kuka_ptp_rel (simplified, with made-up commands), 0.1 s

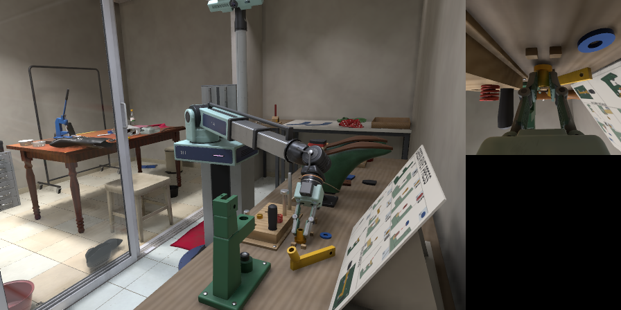R joints -60 83 146 146 -42 -65 74, 580 645 32, 70 -1 -72, 2 100 1, 19. Torso joints 597. Base. Camera 1337 843 420, -86 -46 -22, -46 89 -3

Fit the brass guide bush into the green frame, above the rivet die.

PTP_REL {A1 0.67, A2 1.17, A3 0.6, A4 0.6, A5 3.55, A6 -1.19, A7 -0.14}
GRIP(0.0)
